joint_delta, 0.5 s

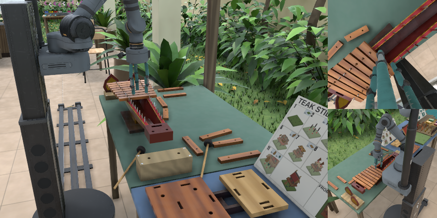R joints 69 -91 35 134 -3 11 20, 373 -39 168, 2 1 -100, 0 -100 -1, 56. Torso joints 852. Base. Camera 82 -1355 614, 28 88 -38, 95 -30 0

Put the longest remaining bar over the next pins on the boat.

R464688566295457662307499 T503 B500500500
